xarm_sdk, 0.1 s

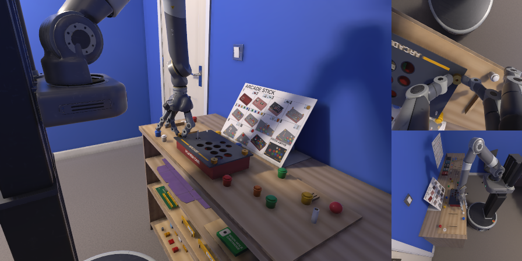R 447 165 94, 0 0 -100, -37 93 0, 16, tips 0 -21 175, 30 110 169, 0 19 177, -30 111 168. Base. Camera -5 -688 477, 49 79 -36, 85 -53 1
arm.set_servo_cartesian([447.5, 164.9, 94.0, 179.9, -0.1, -158.2])
arm.set_gripper_position(91)
arm.move_thumb(0.0, -20.5, 175.1)
arm.move_index(30.3, 110.0, 168.9)
arm.move_middle(0.0, 19.1, 177.0)
arm.move_ring(-30.3, 110.8, 168.1)
base.move(0.0, 0.0, 0.0)

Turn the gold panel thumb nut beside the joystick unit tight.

arm.set_servo_cartesian([447.6, 165.1, 95.1, 179.9, -0.1, -186.2])
arm.set_gripper_position(8)
arm.move_thumb(0.0, 3.8, 164.6)
arm.move_index(30.3, 108.5, 169.6)
arm.move_middle(0.0, -15.7, 159.5)
arm.move_ring(-30.3, 103.8, 172.1)
base.move(0.1, 0.0, 0.0)
